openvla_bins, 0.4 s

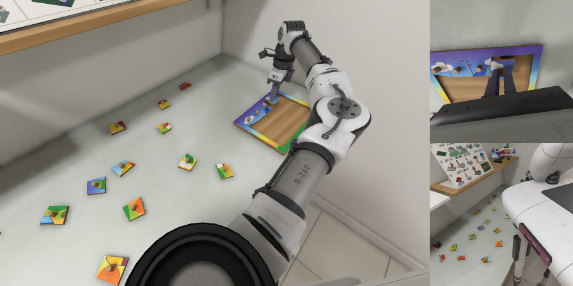R 232 -190 742, 0 64 77, 55 -65 53, 11. Base. Camera 507, 0 -63 -77

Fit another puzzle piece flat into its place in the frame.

127 134 136 130 129 129 0 128 128 128
